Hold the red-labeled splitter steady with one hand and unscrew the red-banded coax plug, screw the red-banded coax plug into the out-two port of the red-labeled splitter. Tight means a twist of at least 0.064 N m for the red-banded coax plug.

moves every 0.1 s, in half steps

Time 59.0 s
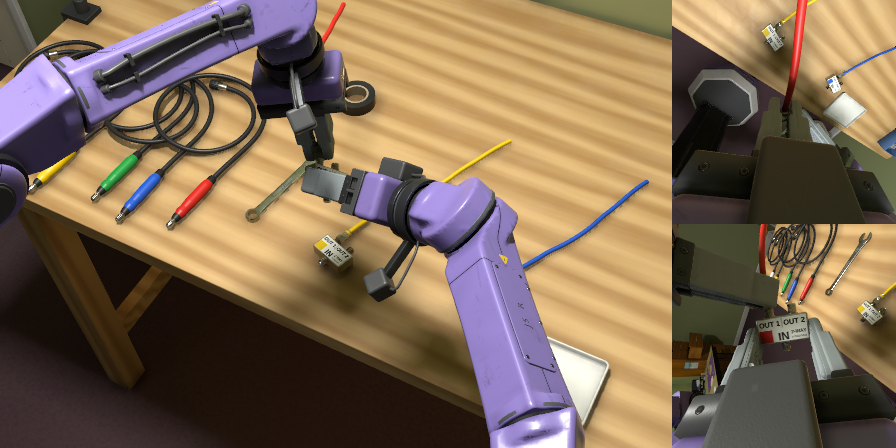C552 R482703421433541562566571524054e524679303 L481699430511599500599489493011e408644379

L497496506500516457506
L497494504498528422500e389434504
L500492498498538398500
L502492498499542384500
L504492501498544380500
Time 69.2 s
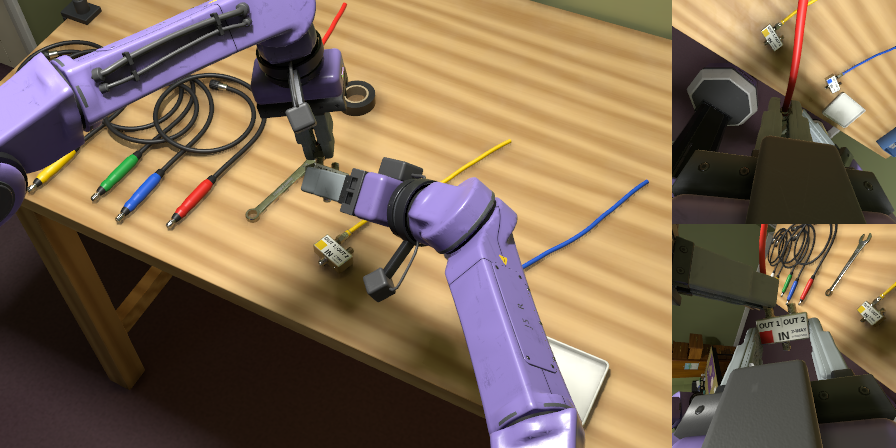C552 R482703421433541562566571524054e525679303 L481699430511599500599489494011e408644379

hold
hold
L499498504499508482510
L499498506500516457506
L500496502498530422500e389436506
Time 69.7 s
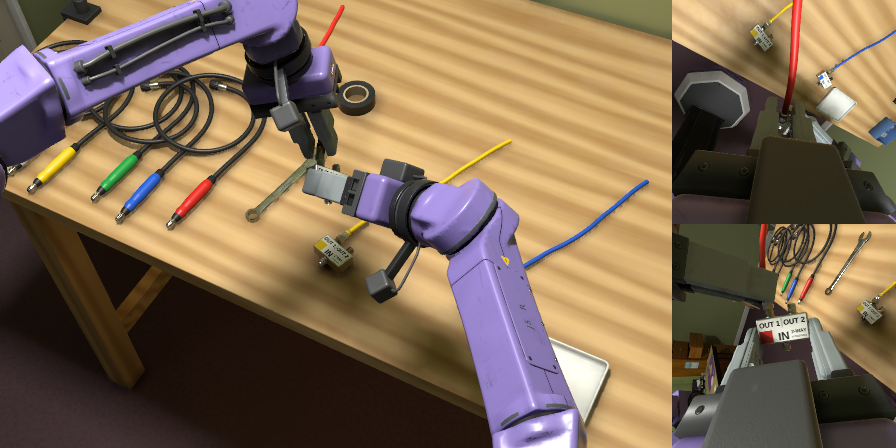C552 R483704420433541562566571524054e525679303 L481699431525597499596475489017e404641379

L501494496498538398500
L503492496497544384500
L504492501498544380500
L507494505496546377500
L504492509496544377500
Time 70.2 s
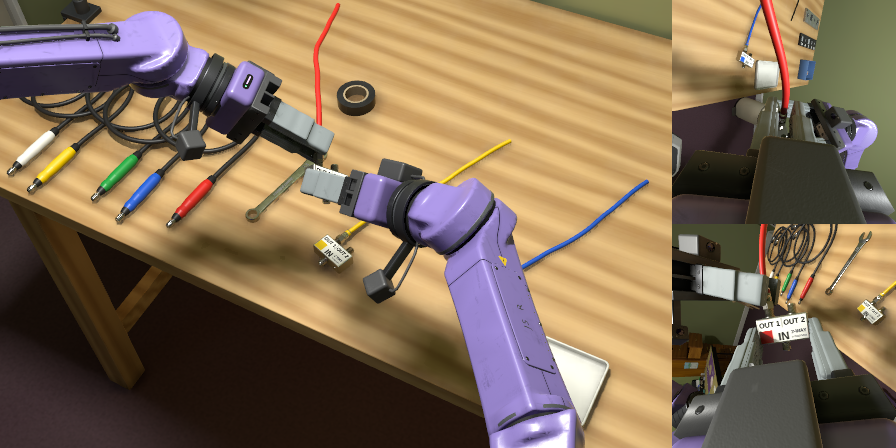C552 R482703420433541562566571524054e525679302 L482698430585546476538414467017e369642401

L500490510496542375500
L494490511496540377500
L491494504496536387500
L491498496498530402500
L494498489497522426500
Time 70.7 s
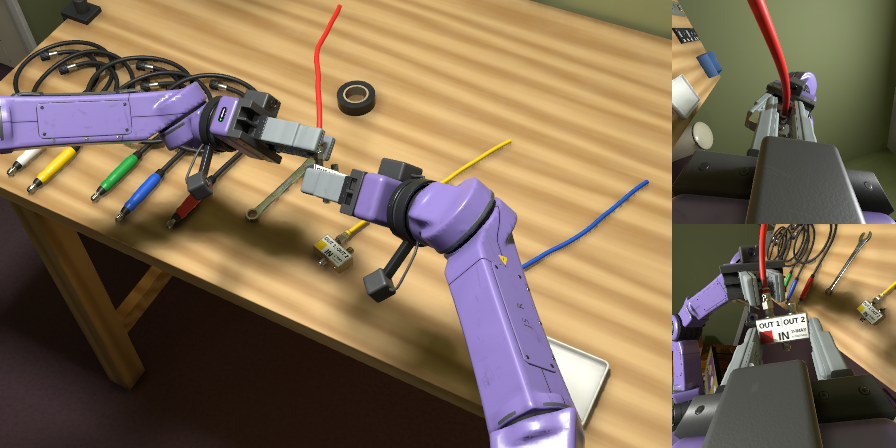C552 R482704420433541562566571524054e525679302 L482697430583475450456416470017e362683425

L496498489497514449500
L497498491498508469500
hold
hold
L500500500
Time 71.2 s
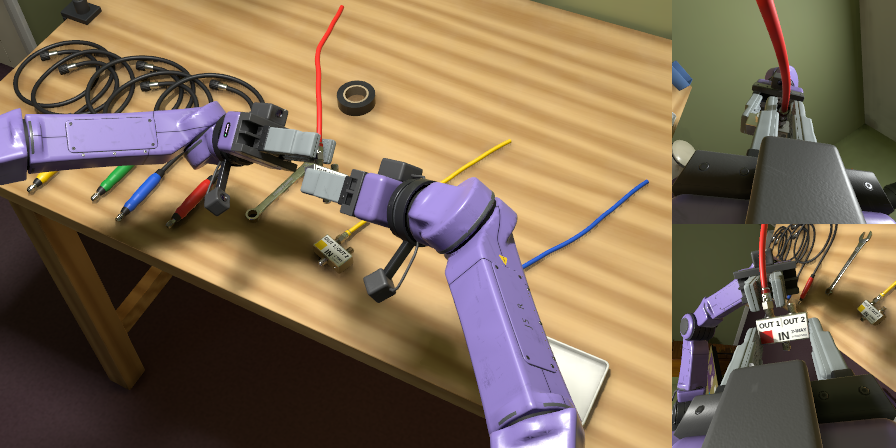C552 R482704420433541562566571524054e524679303 L482697429574460447440425473017e368693426

hold
hold
hold
hold
L500498500500500502491
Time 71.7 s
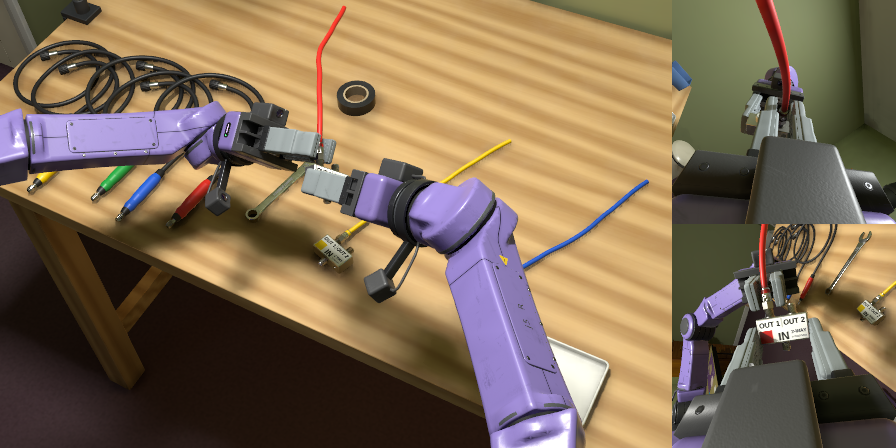C552 R482704420433541562566571524054e525679303 L482697429574460447440425473017e368693426

L500498498499498504500
L498496498501494516500e480468498
L498498498501490531500
L498498498501482549496
L498500498501478561504
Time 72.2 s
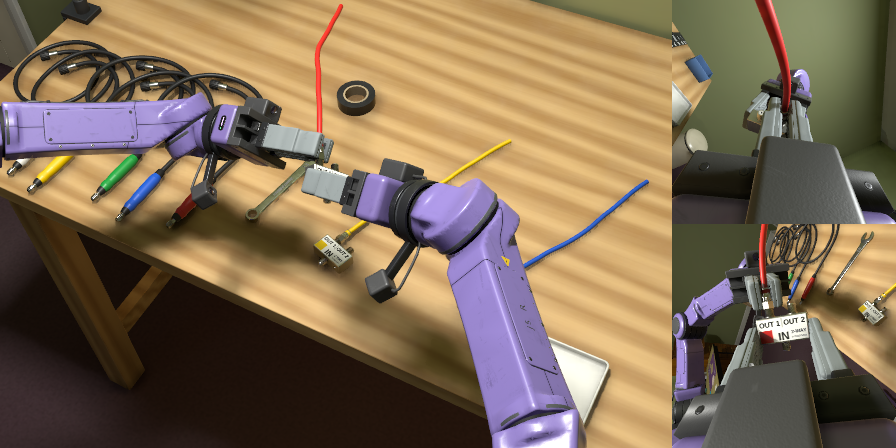C552 R482703420432540562565571525054e525679302 L482697429585476453459414469011e363686425

L500500498502476567500
L500502500502476569500
L502502502499474571500
L502504502499474571500
L501504504501472571500
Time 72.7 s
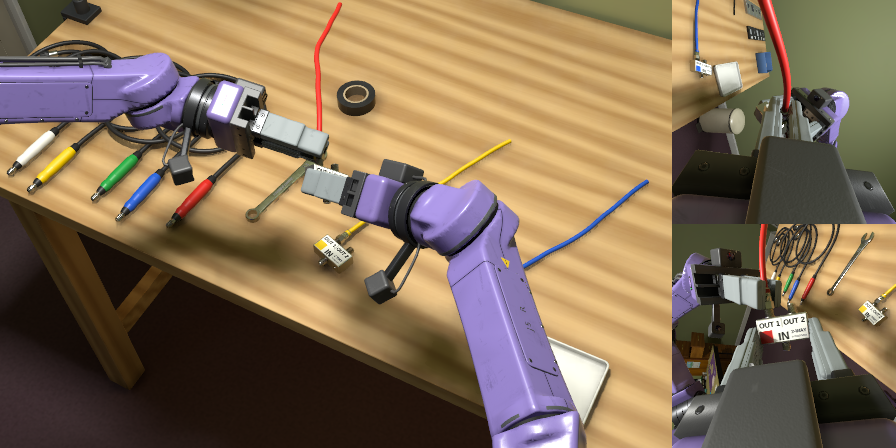C552 R482703420432540562565571525054e525680302 L482698429592524470513407465011e357662417

L501504504501472571500
L501502506501472571500
L501500506503472572500e611390372
L501498506503472572500
L501498506503472574500
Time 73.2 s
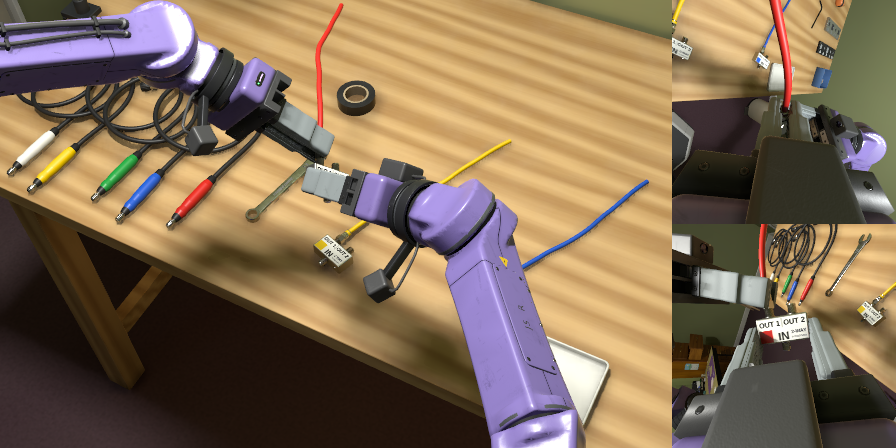C552 R482703420433541563566571524054e525679302 L482698430571569487564429472011e375637394

L501498506503470572500
L501500506503470572500
L499500506503470572500
L499500506504472570500
L495500503503476560500
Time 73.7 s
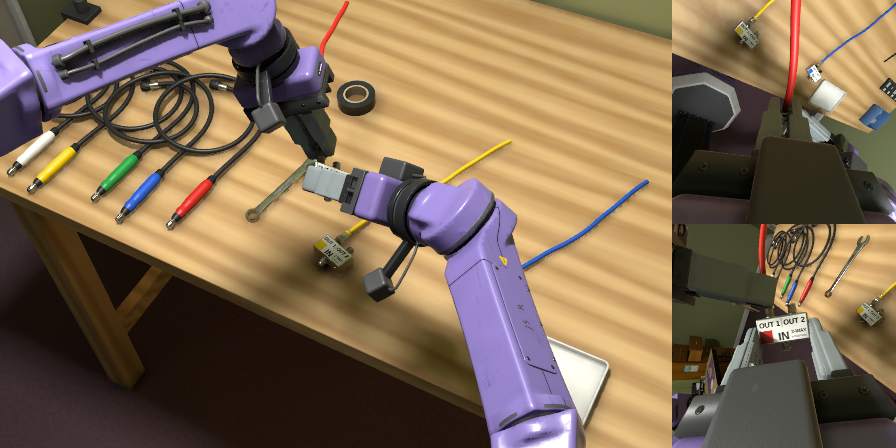C552 R483703421434541563566571523054e525679302 L481699431527596498596473488011e400638379

L494502501504482545500
L494500501503488527500
hold
hold
hold
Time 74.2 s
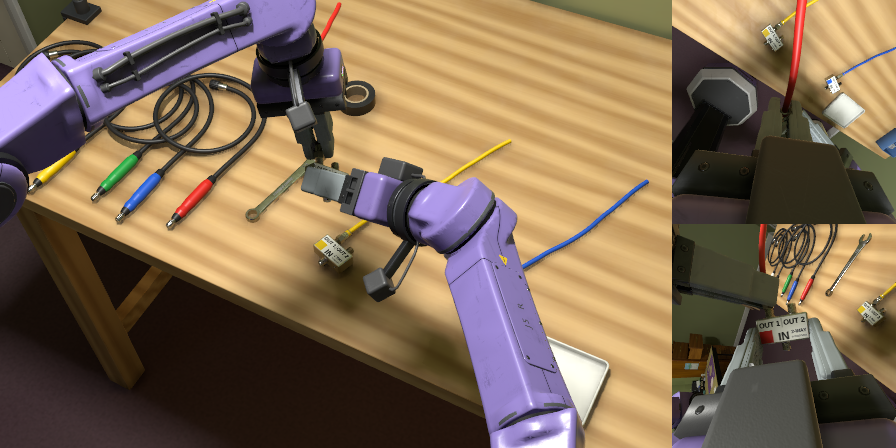C552 R482703421433541562566571524054e525679303 L481699431511599500599489494011e408644379

hold
hold
L499498504502508480510
L499498504500518457506
L500496500498530424500
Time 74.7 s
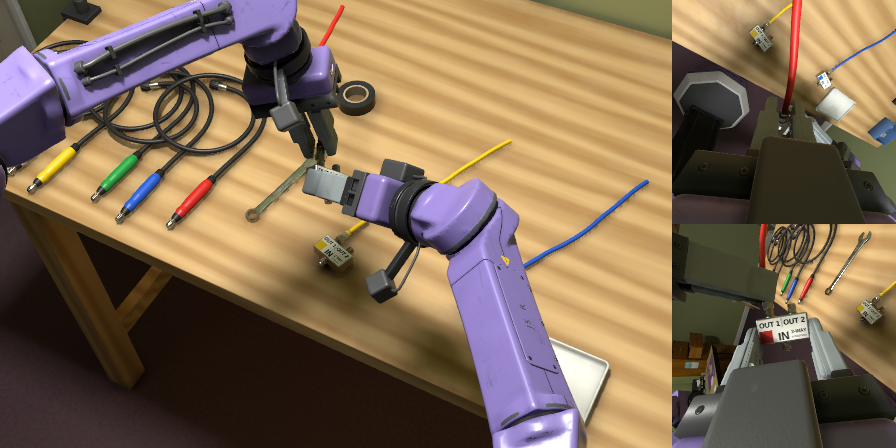C552 R483704420433541562566571524054e525679303 L481699431521598499597479490017e404641379

L501494496498538398500
L502492498497542384500
L504492501498544380500
L505492505498546378500
L505492507496546375500e357692683
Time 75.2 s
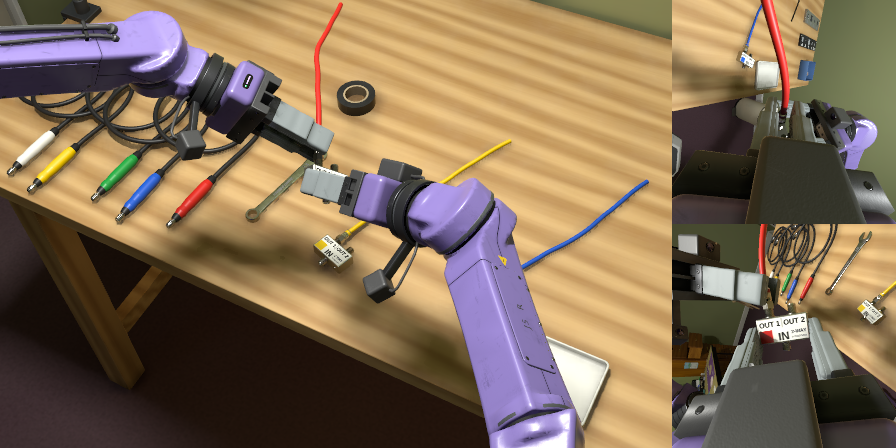C552 R482703420433541562566571524054e525679302 L482698430582554480547418468017e368642402

L500490510496544375500e414716649
L494490511496540377500e474712607
L491492504496534387500e520682571
L493498495496528402500
L494500491497522426500
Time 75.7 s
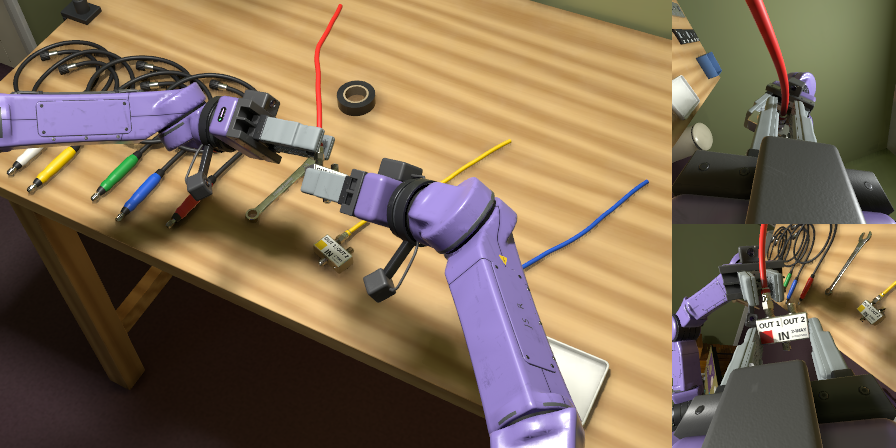C552 R482704420433541562566571524054e525679302 L482697430585479452461413469017e362682424

R500500498 L496500489497516449500
L497498493499510469500
hold
hold
hold
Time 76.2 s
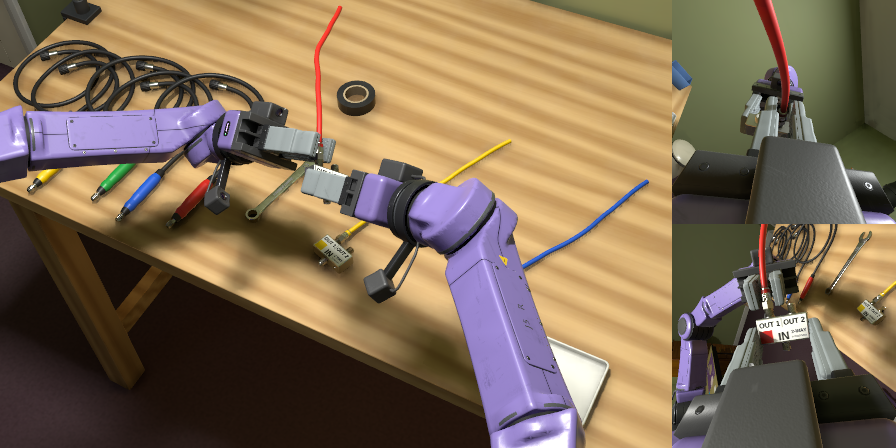C552 R482704420433541562566571524054e525679303 L482697429574460446440425473017e368691426

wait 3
L500498498
hold
L500498498
hold
hold
L500500500500498502491
L502502500499498504500
L500500498499494516500
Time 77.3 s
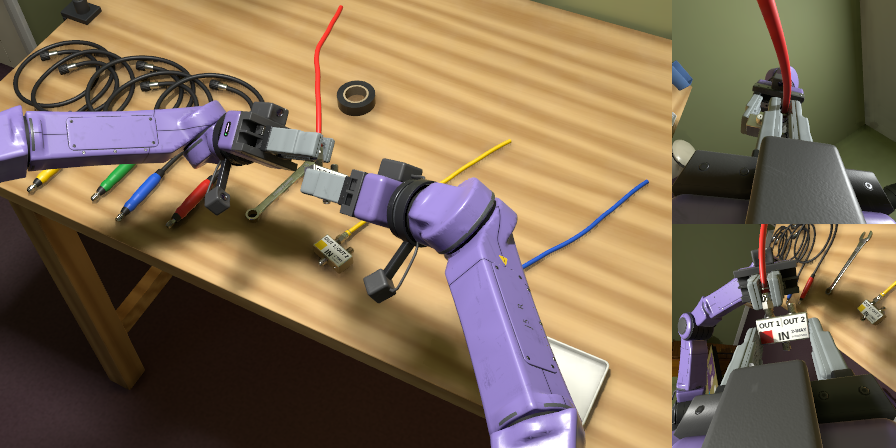C552 R482704420433541562566571525054e525679302 L482696429575460447441424473010e368691426

L500498498501488531500
L498498498501482549500
L498500498501478561496
L500502498500476567500
L502504500499474571500
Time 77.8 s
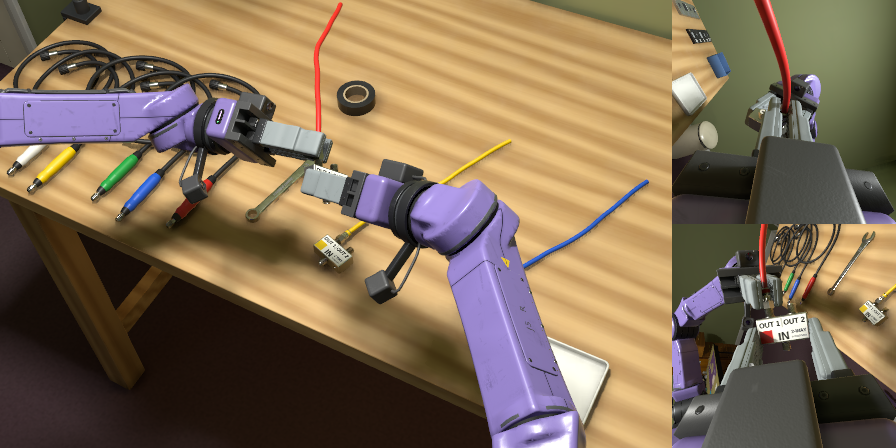C552 R482703420432540562565571526054e525680302 L482697429590490458474409467011e358677423

L504504503499474571500
L501504504501474571500
L501504504501474571500e544358415
L499504504501474571500
L499502506501472573500
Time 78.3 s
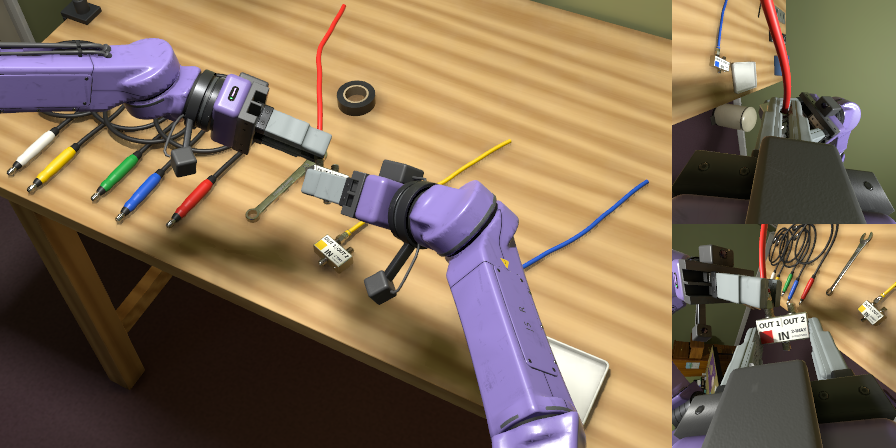C552 R482704420433540562566571525054e525680302 L482698430589539475529411466011e362650409

L499502506503472574500
L501500506503472572500
L501500506503472572500
L501500506503470572500
L501500506503470572500
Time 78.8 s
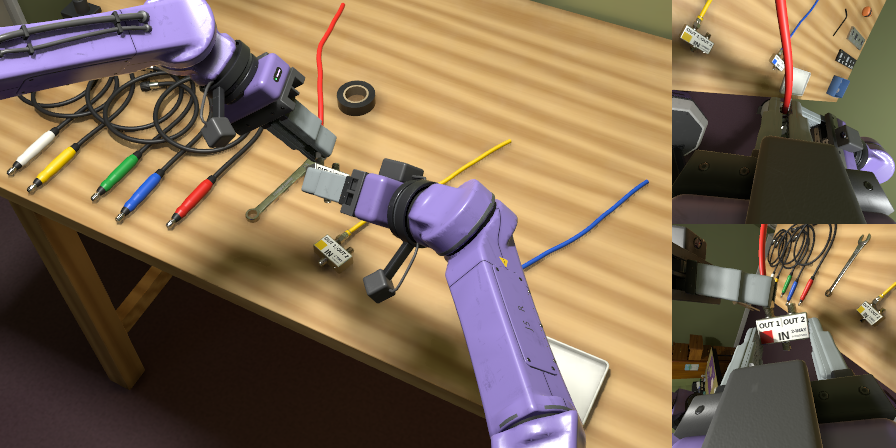C552 R482703420434541563566571524054e525679302 L482699430559580491577440476011e386635385

L499500506503470572500
L497500506504472570500
L495502503503476560500
L493502503504482545500
L494500501503488527500
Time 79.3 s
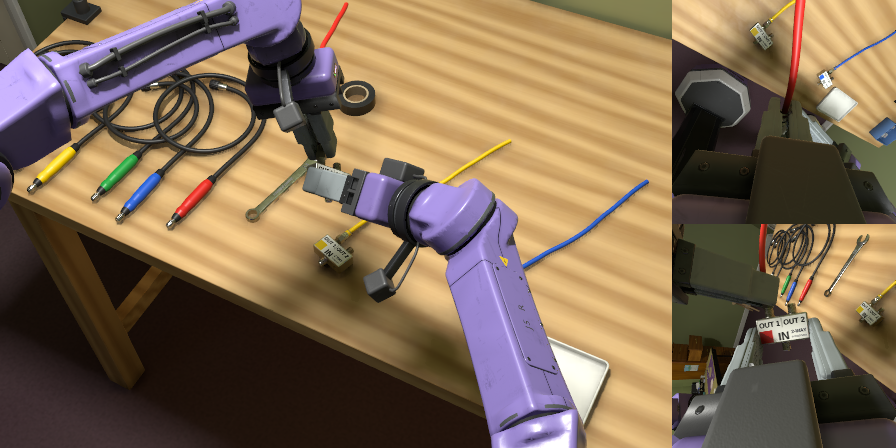C552 R483703421434541563566571524054e525679302 L481699431517599499598483492011e406643379

hold
hold
hold
hold
hold
L500498502499508482510
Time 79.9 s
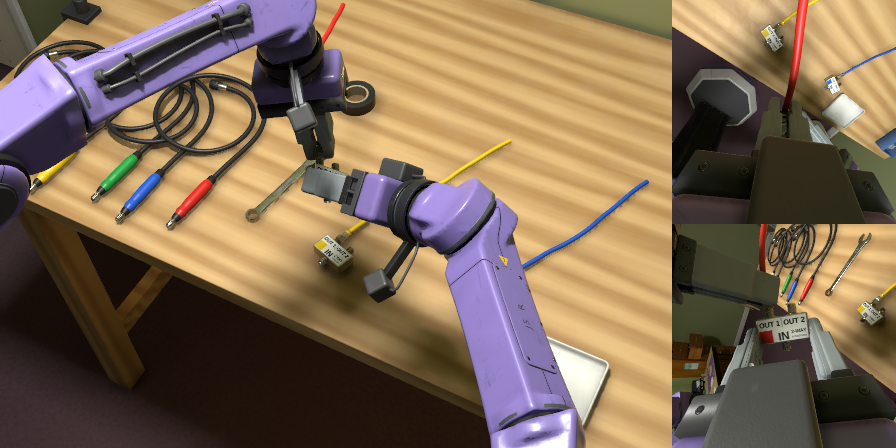C552 R482703421433541562566571524054e525679302 L481699431511599500599489494011e408644379

L498496502500516457506
L498494498498530422500
L501492496498538398500
L502492498499542384500
L504492501498544380500e310548652
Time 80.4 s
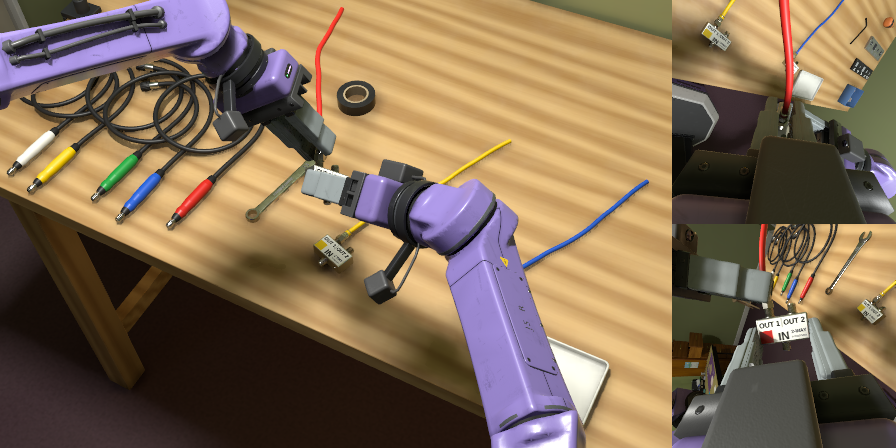C552 R482704420433541562566571524054e525679302 L481699431553584492582446479017e384635386

L505492505498544378500
L505492507496544375500
L500490510496542375500
L494490513496540377500e469720614
L490494508498534388500e520682571
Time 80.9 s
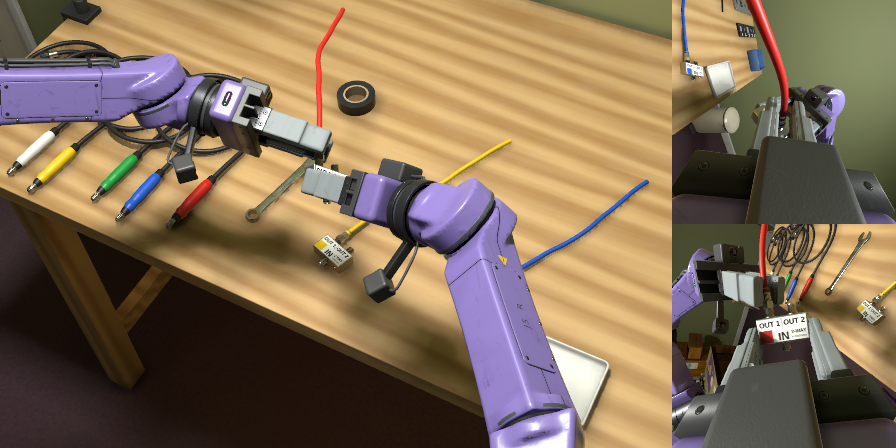C552 R482704420433541562566571524054e525679302 L483697430592514464501406466017e359669420

L491498496498528402500
L494500489497522426500
L496498489497516449500
L497498491498510469500
hold
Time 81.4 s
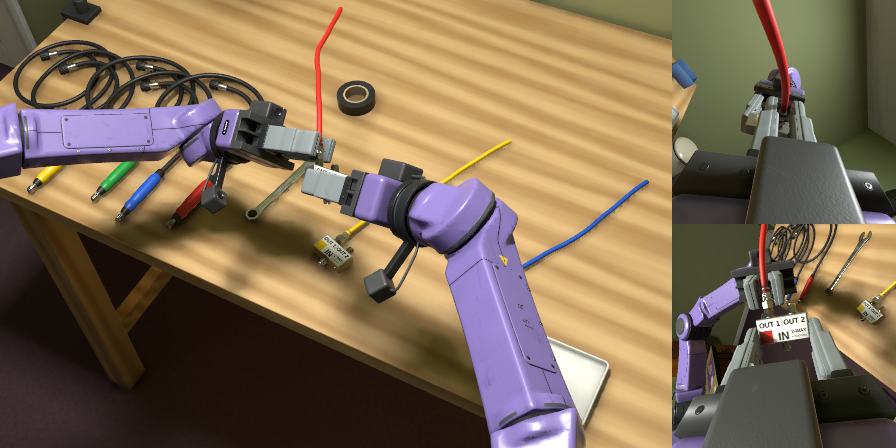C552 R482704420433541562566571524054e525679303 L482697429576461448442423473017e367691426

hold
hold
L500500500500500500500
hold
hold
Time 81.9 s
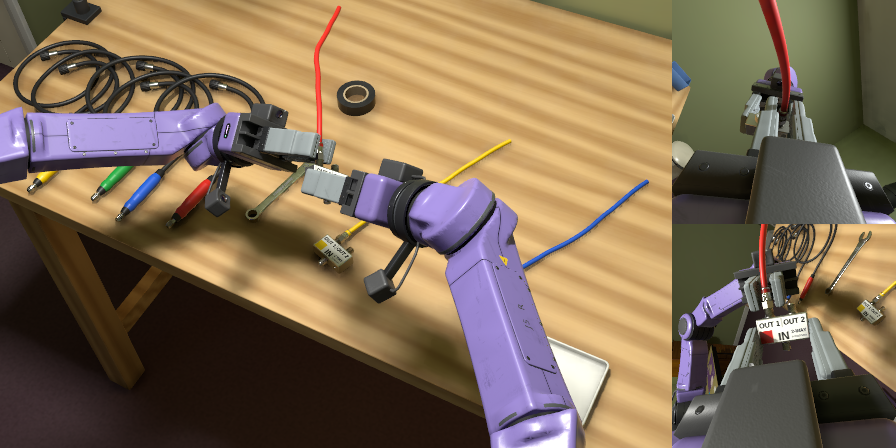C552 R482704420433541562566571524054e525679302 L482697429574459447440425474017e368692426

hold
L500500500500500502491
L500498500501498504500
L498498498501494516500
L498498498501488531500
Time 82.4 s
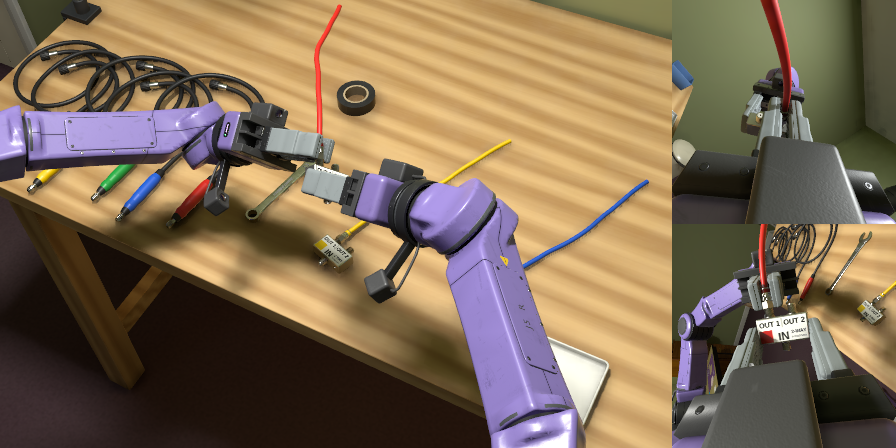C552 R482704420433541562566571525054e525679302 L482697429576462448443423473011e367690426

L498498498499482549497
L500498498501478561497
L500500498502476567500
L502502500501476571500
L502504502499474571500
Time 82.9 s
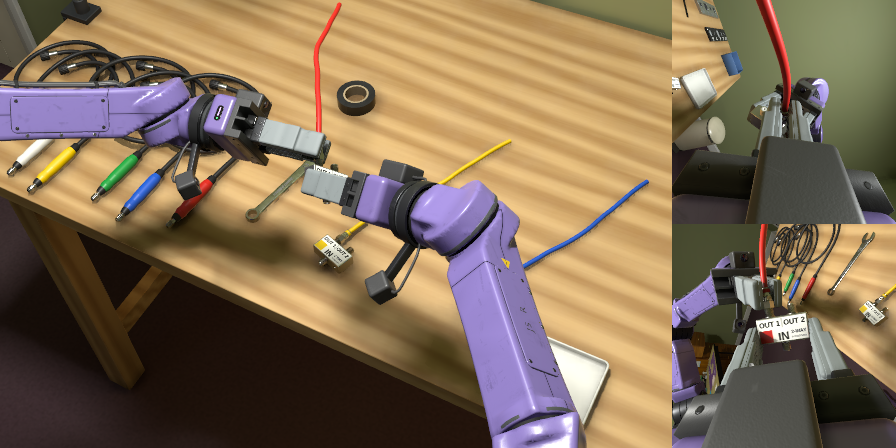C552 R482703420432540562565571526054e525680302 L482697429591494460479408466011e357673421

L501504504499474571500
L501504504499474571500
L501504504501474571500
L501502506501472571500e593370381
L499502506503472572500
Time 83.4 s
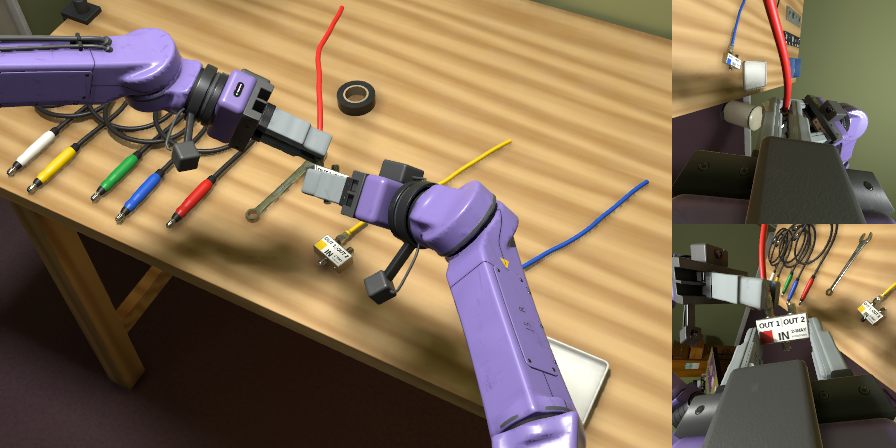C552 R482704420433541562566571524054e525679302 L482698430585548478540414468011e365645404

L499500506503470574500
L501498506503470574500
L501500506503470572500
L501500506503472572500
L501502506501472571500
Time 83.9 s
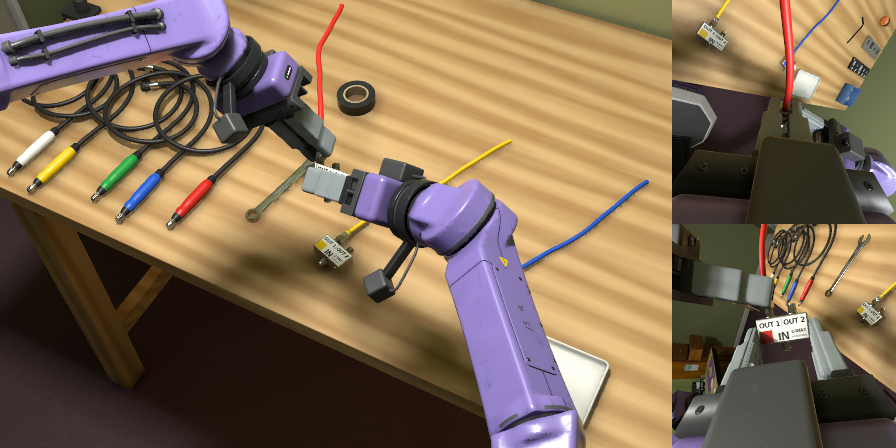C552 R482703420434541563566571524054e525679302 L482699430551586493584449480011e391635381

L497502506502472569500
L495502503503476560500
L493502503504482545500
L494500501503488529500
hold
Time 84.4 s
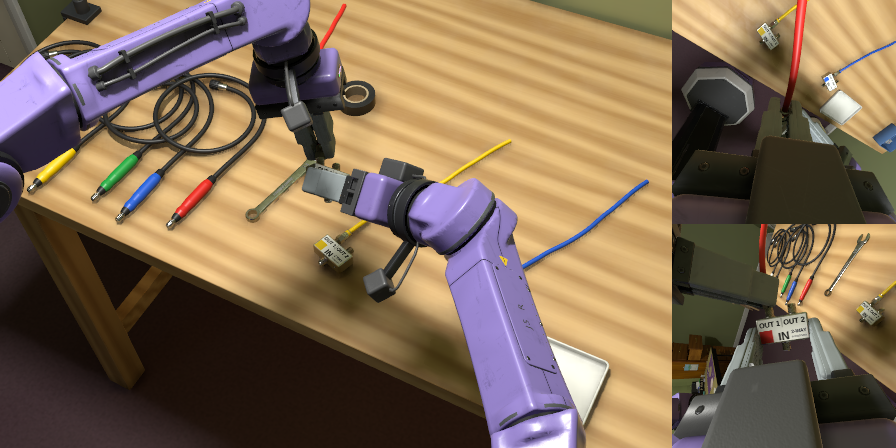C552 R482703421434541562566571524054e524679302 L481699431513599499599487494011e408644379

hold
hold
hold
L499498504502508480510
L499498506500518455506
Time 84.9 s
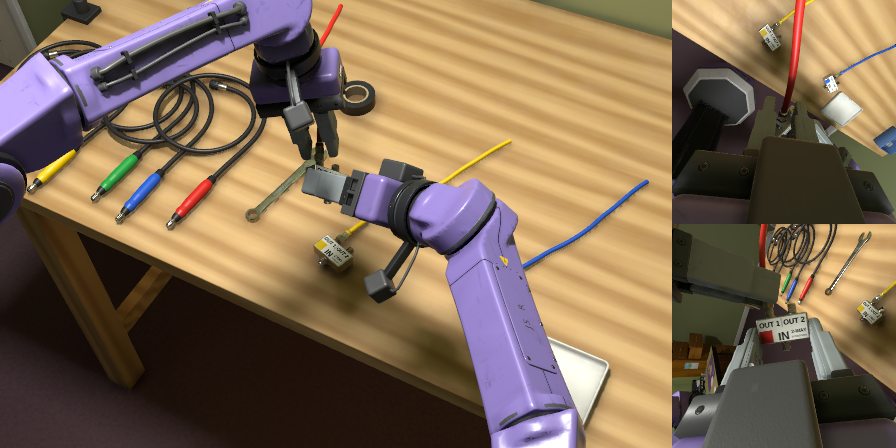C552 R482704420433541562566571524054e525679303 L481699431513599499599487494021e407644379

L500496502498530422500
L501492496498538398500
L502492498499542384500
L504492501500544380500
L506492503498544380500
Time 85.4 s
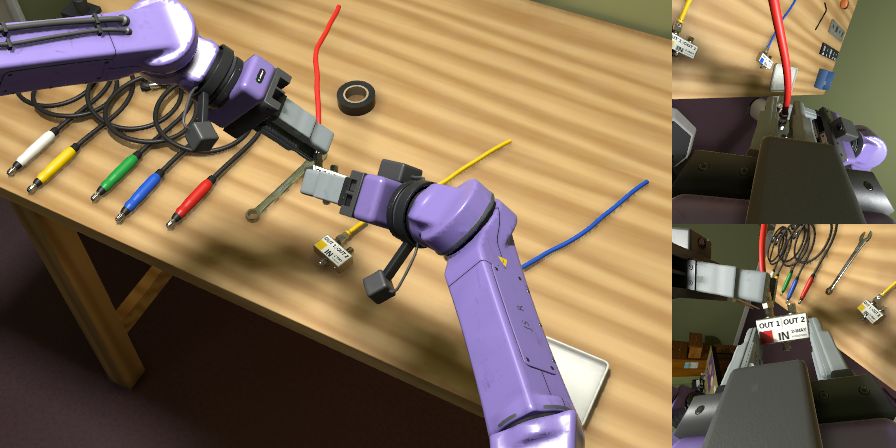C552 R482703420433541562566571524054e525679302 L481698431572567486562427472017e376637393

L505490507498542380500e355684683
L500490510498540380500e407714652
L494490511498540378500e467716612
L491494504496536386500
L492498497496530400500
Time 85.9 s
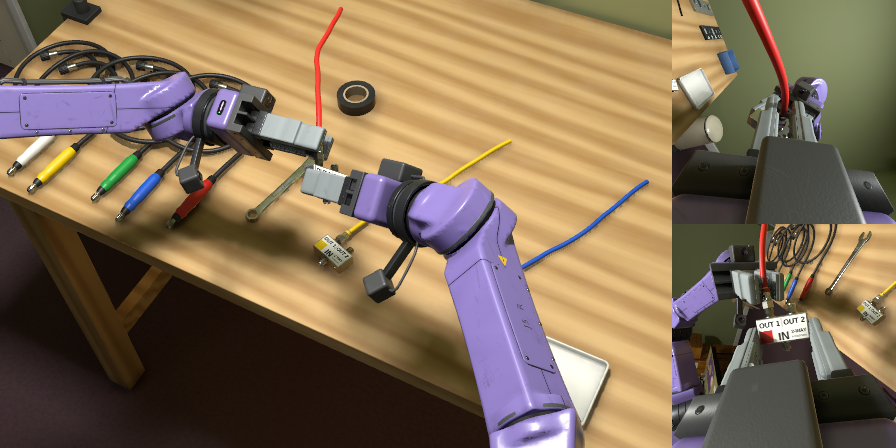C552 R482704420433541562566571524054e525679302 L482697431588486455469411468017e360676423

L494500491498522424500
L496498489498516447500
L497498491498510467500
hold
hold
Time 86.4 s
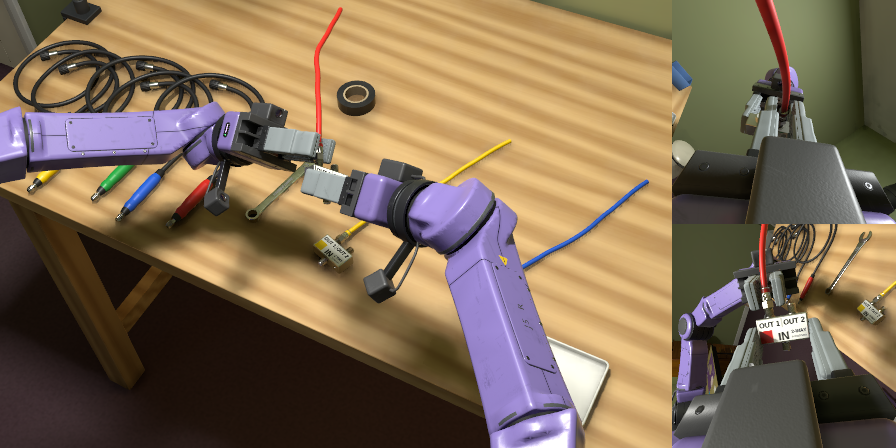C552 R482704420433541562566571524054e525679303 L482697429575459447440424474017e368692426

L498500500
hold
hold
hold
hold
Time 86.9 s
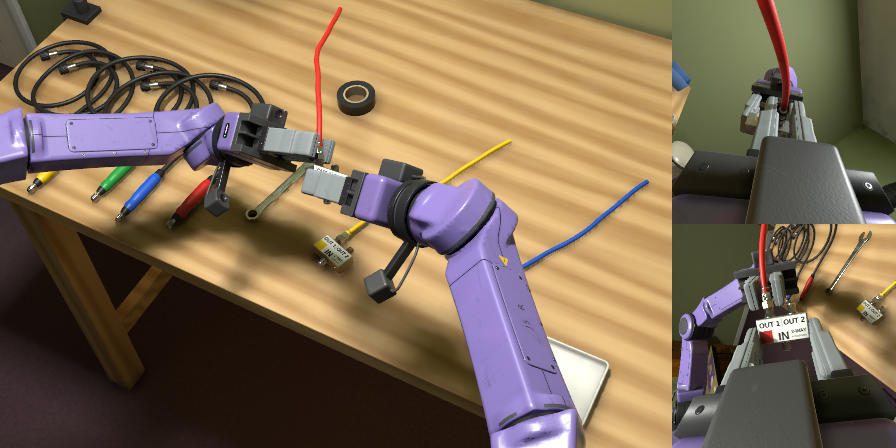C552 R482704420433541562566571524054e525679302 L481697429574459447440425474017e368692426

hold
hold
L500498500500498502491
L500498500501498504500
L500498498501494516500
L498498498501488531500
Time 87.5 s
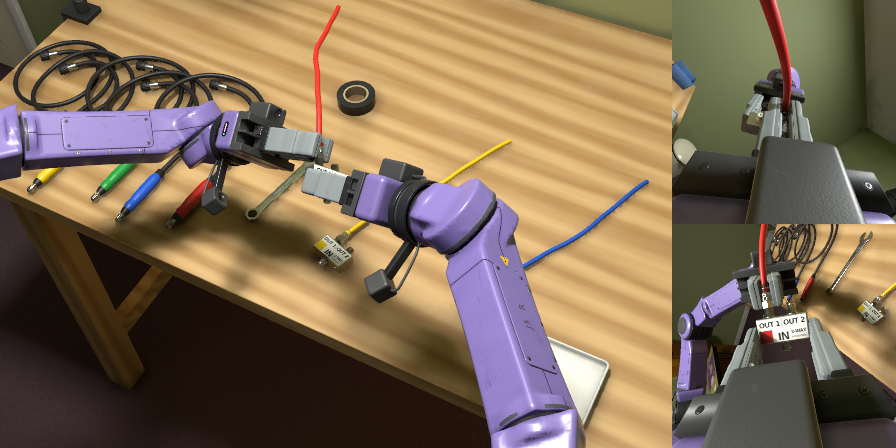C552 R482704420433541562566571525054e525679302 L482697429578463449445421472011e367691426

L498498498499482549496
L498498498501478561500
L500500498500476567500
L502500500499476571500
L504502503499476571500
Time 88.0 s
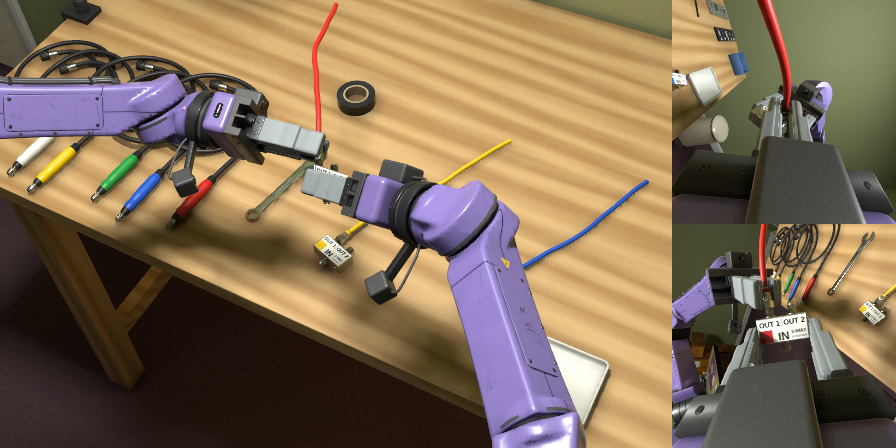C552 R482703420432540562565571526054e525680302 L482697429593504464491406466011e356673421

L504504503499474571500e518364434
L501504504501474571500
L499502504501474571500
L499502506501472571500
L501500506501472571500
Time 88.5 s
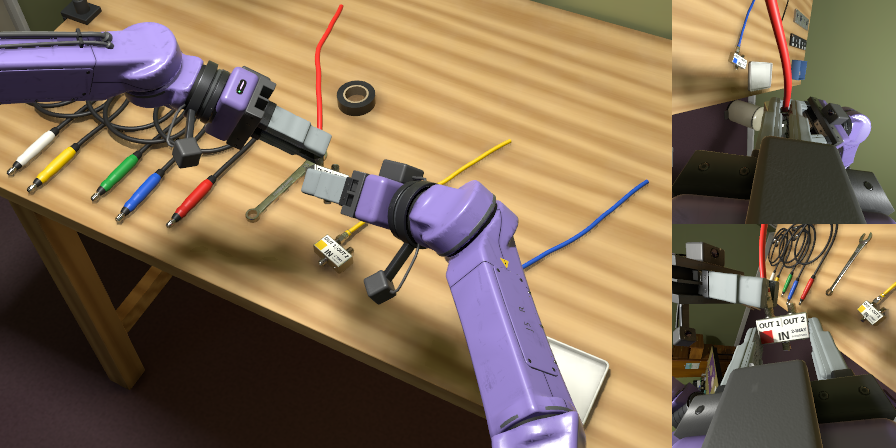C552 R482703420433541562566571525054e525679302 L482698430583552481545417469011e365644404

L501498506501472573500
L501498506501472573500
L501498506503472572500
L501500506503472572500
L501500506503472572500
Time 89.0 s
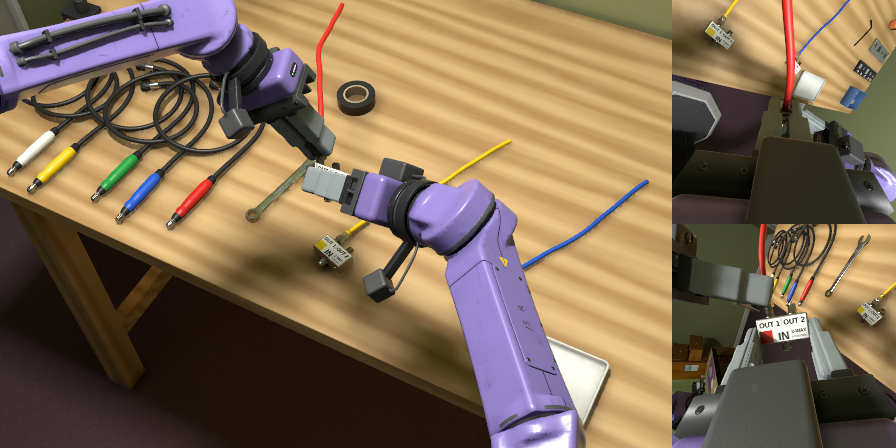C552 R482703421434541563566571524054e525679302 L481699431546589494587454481011e390635382

L499502506504472570500
L497502504503476560500
L494502501504480545500
L494500501503488527500
hold
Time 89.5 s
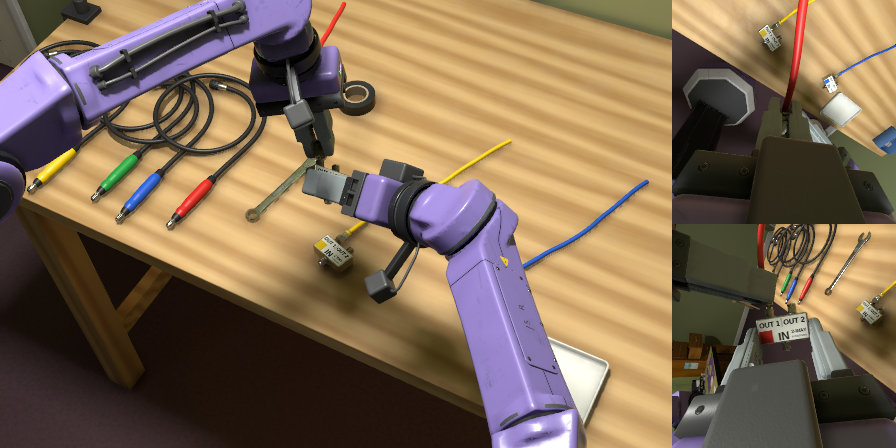C552 R482704420433541562566571524054e525679302 L481699431513599500599487495011e407643379

hold
L500502498500500502500
hold
hold
hold
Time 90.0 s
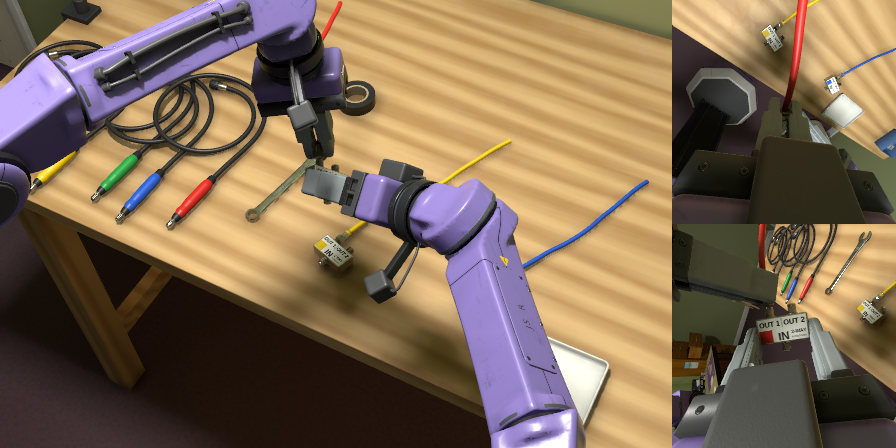C552 R482704420433541562566571524054e525679302 L481699431511599500599489495011e408644379

L498498502
L499496504
hold
hold
hold
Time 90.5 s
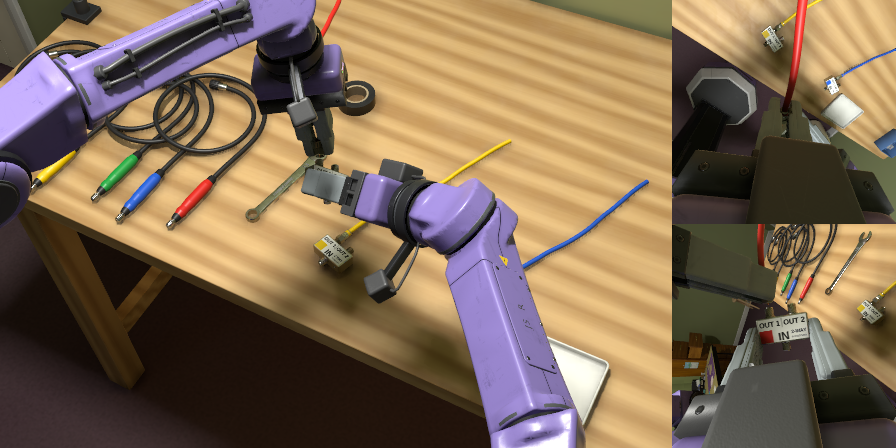C552 R482704420433541562566571524054e525679302 L481699432511599500599489495011e408645380

hold
L499502504
L503506509
L510512510
L517518509
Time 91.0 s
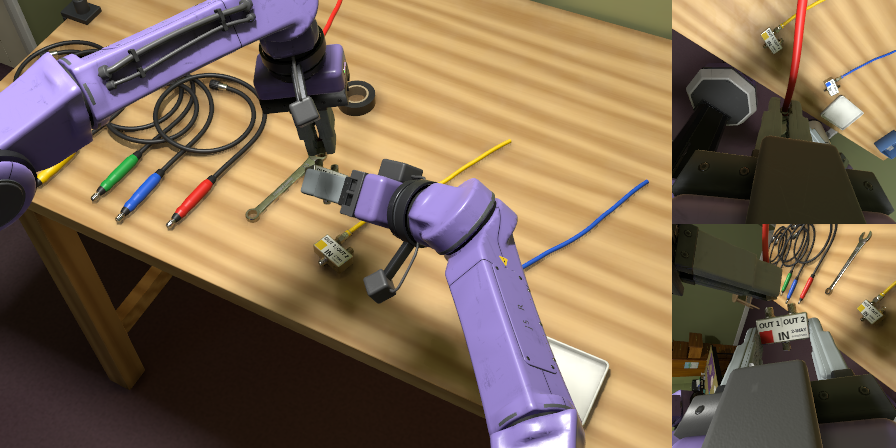C552 R482704420433541562566571524054e525679302 L481700433511599500599489495011e409646381

L519520508
L517518505
L512512502
L507508497
L503504494
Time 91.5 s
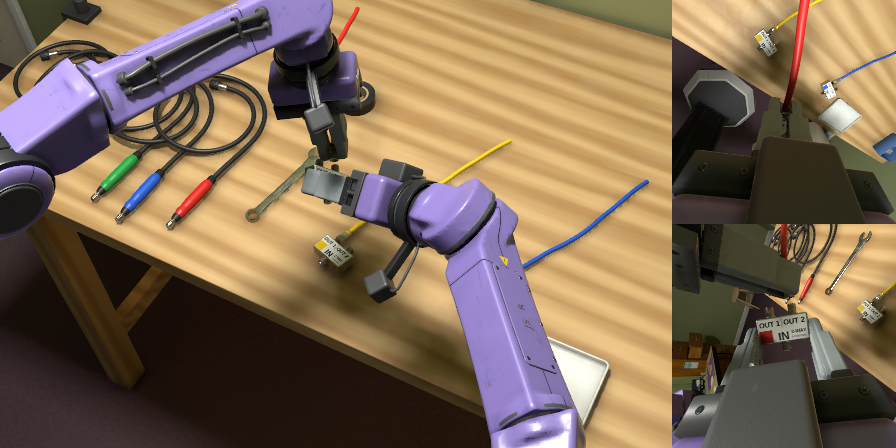C552 R482704420433541562566571524054e525679302 L484703433511599500599489495011e412649383

L499502492
L499502492
L499502492
L499502492
L499502494
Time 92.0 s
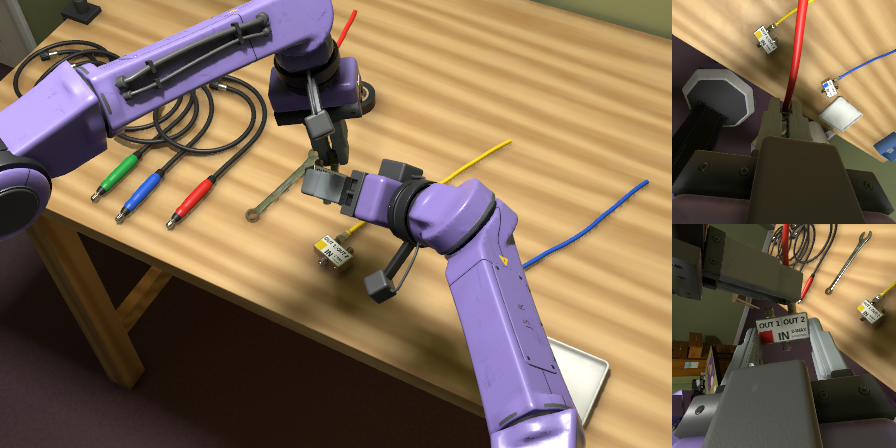C552 R482704420433541562566571524054e525679303 L485704432511599500599489495011e411648381

L499502496
hold
hold
hold
L498500498499502494500
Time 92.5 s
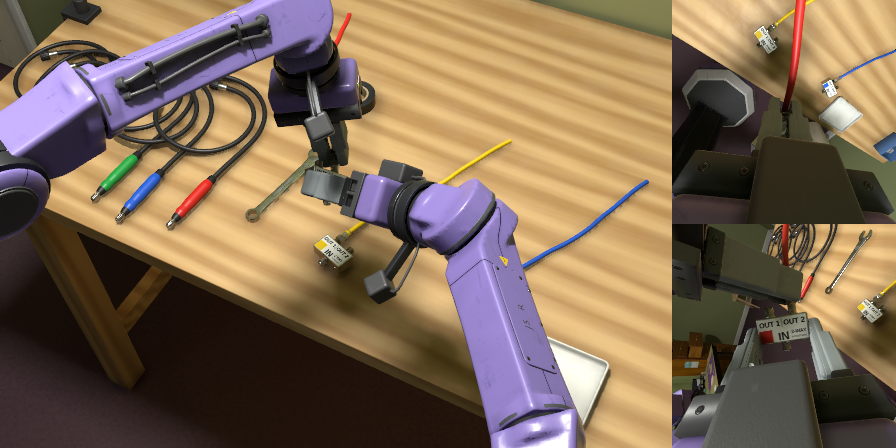C552 R482704420433541561566571524054e525679302 L484704432511599500599489495011e411648381

L497500495499506486500
L497500495499510473500
L497500495498514465500
L499500496499516459500
L501500496500518457500
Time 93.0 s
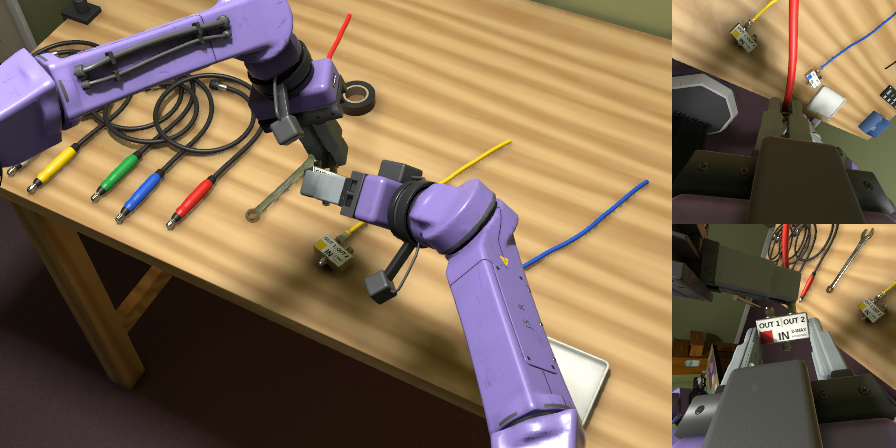C552 R482704420432541561566571525054e525679303 L484704431534594498593466487011e403641380

L501500494500518457500
L501500494500518457500
L501498494498516457500
L501498496498516457500
L501498496498518457500
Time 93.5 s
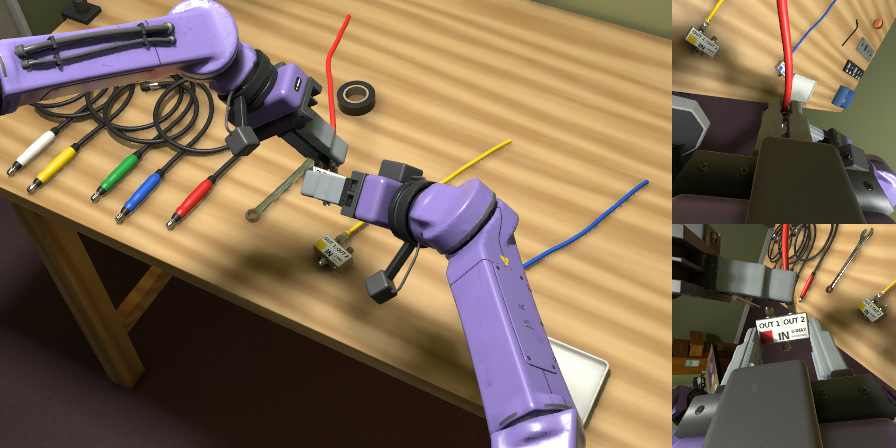C552 R482704420432542561566571525054e525679303 L485703431561579492576439477011e389636386

L501498496498518455500
L503498496498518455500
L501498496498518455500
L501498496500518457500
L501498496500518457500
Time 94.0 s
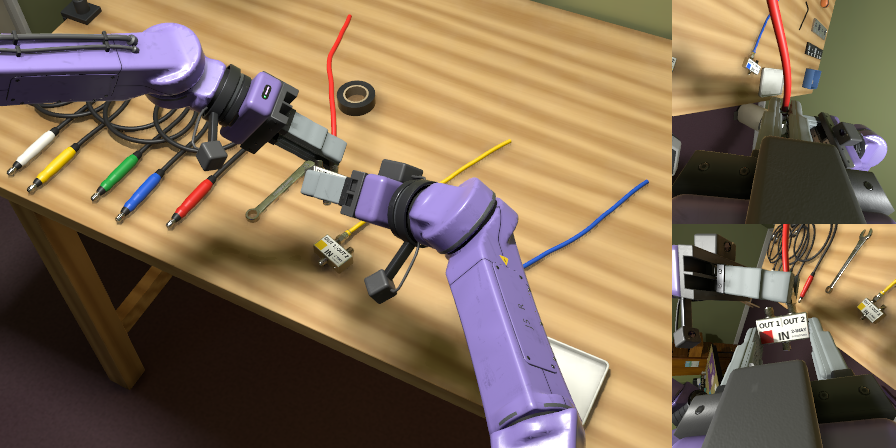C552 R482704420433542561566571524054e525679303 L486703431582555483549418470011e373643401

L501498496500518457500
L501498496500518455500
L500498498500516455500
L498498498500516455500
L498498498500516455500
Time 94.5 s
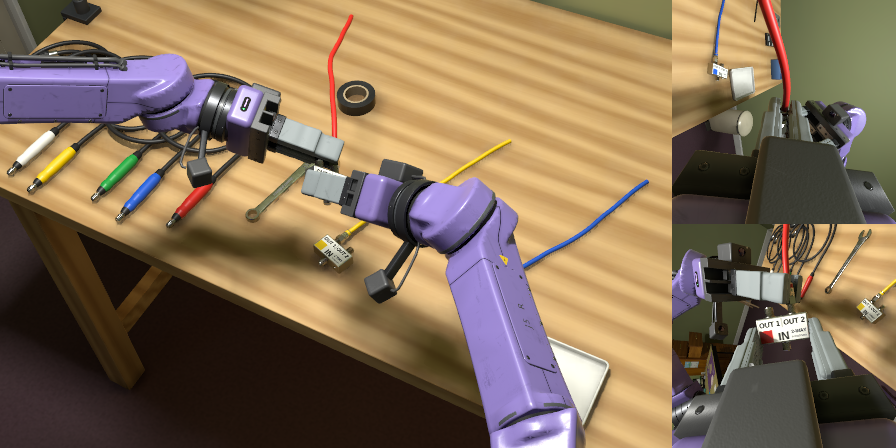C552 R482704420433542561566571524054e525679302 L486703431593526472516407466011e361660416

L498498498500518455500
L500498500500518455500
L500498500500516455500
L500498500500516455500
L500498502500516455500
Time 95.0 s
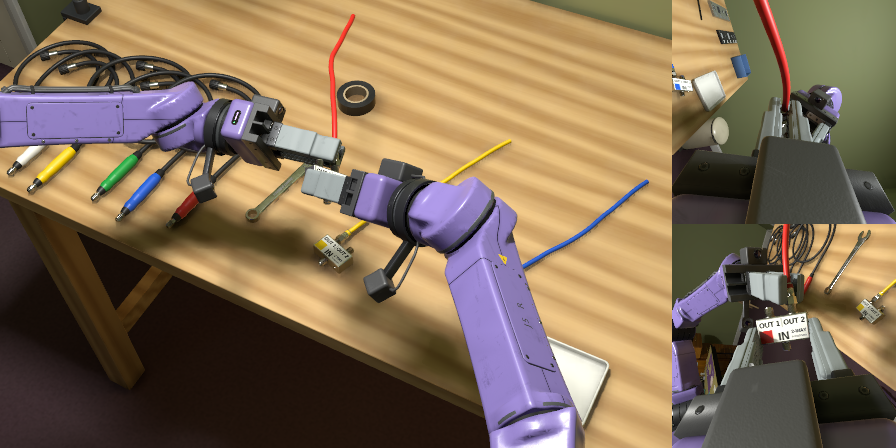C552 R482704420433542561566571524054e524679303 L486702431592495460481408467011e360679424

L500498502500516455500
L499498504500516457500
L499498504500514457500
L499496504500514457500
L497496504499512461500
